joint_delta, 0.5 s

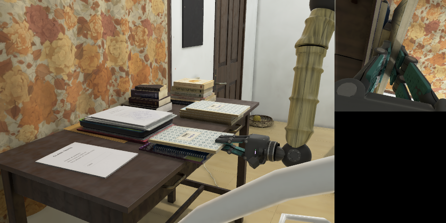R joints 118 10 14 108 31 90 70, 860 -302 43, 83 -56 -1, 1 0 100, 10. Torso joints 503. Base. Camera 1115 668 426, -7 -96 -27, -100 8 -1

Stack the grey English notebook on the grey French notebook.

R510498498505498511498490 B500500500
